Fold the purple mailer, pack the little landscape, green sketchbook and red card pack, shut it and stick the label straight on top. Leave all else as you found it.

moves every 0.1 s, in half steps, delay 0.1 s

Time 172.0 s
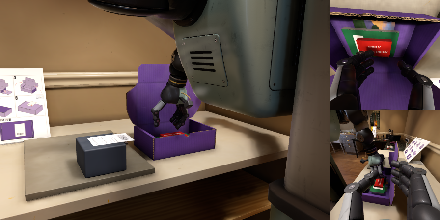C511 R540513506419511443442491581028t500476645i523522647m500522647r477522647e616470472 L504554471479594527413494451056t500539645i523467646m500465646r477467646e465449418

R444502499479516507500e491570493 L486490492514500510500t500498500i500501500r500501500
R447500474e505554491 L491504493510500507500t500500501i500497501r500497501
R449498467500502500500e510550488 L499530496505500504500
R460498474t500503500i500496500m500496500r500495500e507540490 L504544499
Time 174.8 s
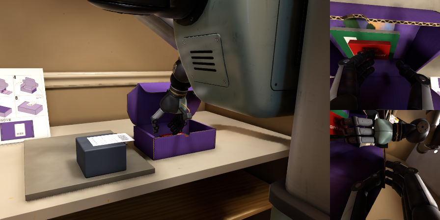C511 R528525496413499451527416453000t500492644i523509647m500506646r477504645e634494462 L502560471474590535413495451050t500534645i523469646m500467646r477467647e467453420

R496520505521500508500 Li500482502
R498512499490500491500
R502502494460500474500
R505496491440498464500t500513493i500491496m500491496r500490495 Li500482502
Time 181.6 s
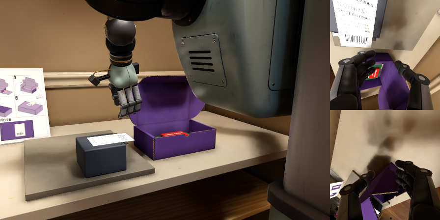C511 R539527513473595514591530472048t500466645i523532647m500532647r477533647e621439465 L468534442494591541444463574045t500532645i523469646m500470646r477470647e423431376

L436460577491564518500e484520489
L451474584491566518500
L481488582491564518500
L525494588493564519500
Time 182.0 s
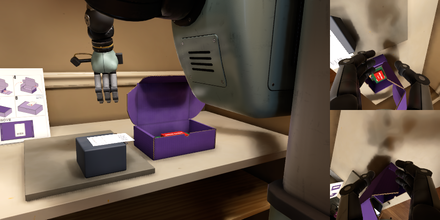C511 R539528513473595514591530472048t500466645i523532647m500532647r477533647e621439465 L456527458501594535490465593045t500532645i523469646m500470646r477470647e419434371

L549496583495556517500
L536498548497532510500
hold
L497498495
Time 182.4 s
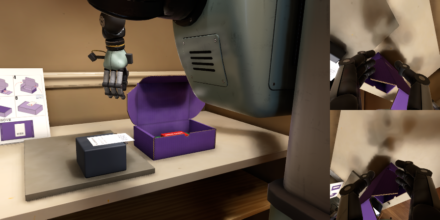C511 R540528513473595514591530472048t500466645i523532647m500532647r477533647e621439465 L463527472503595530524471593045t500532645i523469646m500470646r477470647e429432386

hold
hold
hold
L502500501
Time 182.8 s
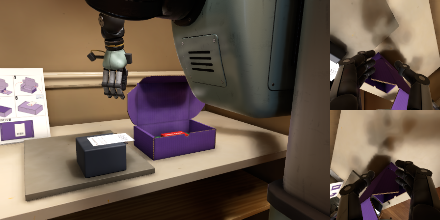C511 R539527513473595514591530472048t500466645i523532647m500532647r477533647e621439465 L462527472503595530523470592045t500532645i523469646m500470646r477470647e429432386

hold
hold
R473496478t500501500i500499500m500499500 L532498505
R448496458500498500500 L565500514e538494540
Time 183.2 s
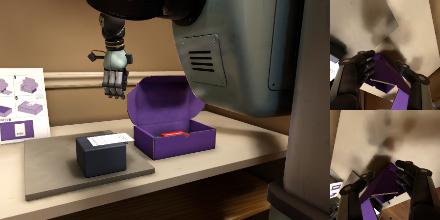C511 R539528513473595514591530472048t500466645i523532647m500532647r477533647e621439465 L463527472503595531523470592045t500532645i523469646m500470646r477470647e429432387

R442498448t500506499i500497499m500497499r500497499 L575500515
R455500448t500501500i500499500m500499500r500499500 L568500511502500501500
R478504452507500504500t500505500i500497500m500497500r500496500 L552504492507500504500
R505510460514500508500t500499500i500500501m500500501r500497500 L532510474513500506500
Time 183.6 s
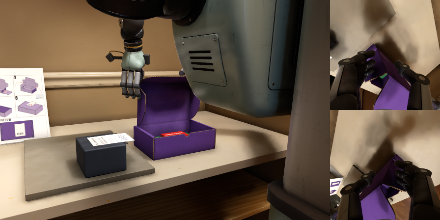C511 R528528502473595514591530473044t500469644i523531646m500531646r477534646e615438466 L478527475502595531524469592045t500532645i523469646m500470646r477467647e437431394

R519514464516500511500r500496500 L523514463517500507500
R519520464516500511500t500498500i500501500m500501500r500496500 L521520462518498509500r500503499
R521532462521500512500r500496500 L521532462521498512500r500504499
R522538460525500515500 L522540460525500513500
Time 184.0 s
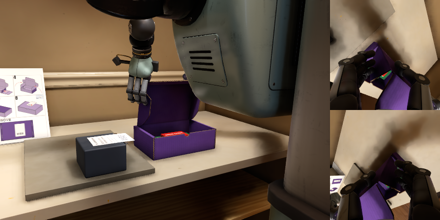C511 R531531495466590526589540478044t500469645i523530647m500531647r477531647e624441464 L483531469495590543526459588045t500532645i523469646m500470646r477469646e437431394

R522542460523500515500r500497500e545538494 L520542458525500513500e525512528
R520546460521500514500e541550495 L520546458521500512500
R519544462521500512500e543566496 L519546462519498512500r500502500
R518542466519500512500t500500501e541568493 L519542464519498512500r500501501
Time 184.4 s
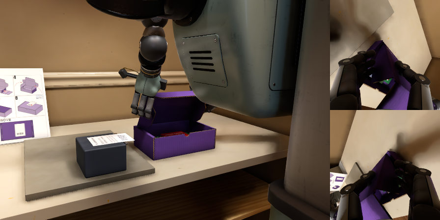C511 R536541487457580540584552486045t500468645i523531647m500531647r477530647e634450463 L487540461487581558530448580046t500533645i523469646m500470646r477470646e441433399

R516534473514500508500r500499500e536558490 L515532471516500509500
R512526479511502505500e526550491 L510526478511500505500t500499500
R504512487e514534494 L504514487
R500504492e505514495
